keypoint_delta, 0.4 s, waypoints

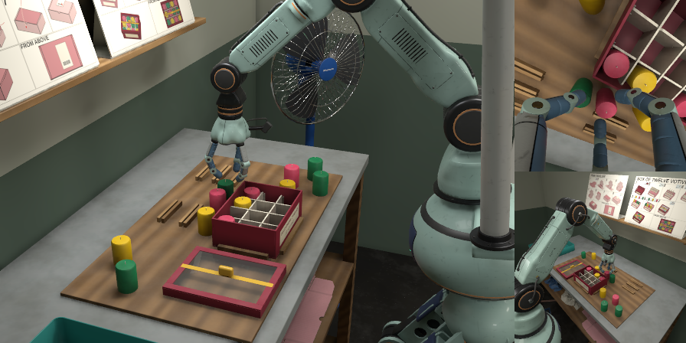R -62 662 1363, 0 100 0, -37 0 -93, 44, tips 0 -30 146, 26 15 146, -26 15 146. Base. Camera 776, 0 44 90, 100 0 0

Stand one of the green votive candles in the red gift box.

R484510534516501495484500502t500499500i499499500m500500500 B499500500
